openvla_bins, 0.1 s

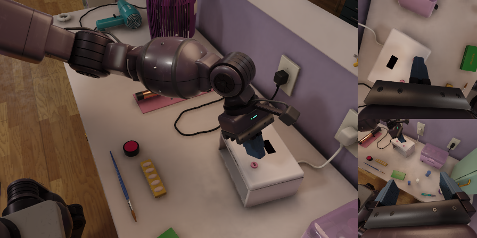R -27 184 185, 58 -10 81, 81 18 -55, 94. L 160 65 616, 34 86 38, -80 48 -35, 0. Camera 638, -2 -69 -72

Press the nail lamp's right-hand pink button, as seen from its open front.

128 128 128 128 128 128 255 131 133 131 128 128 128 0
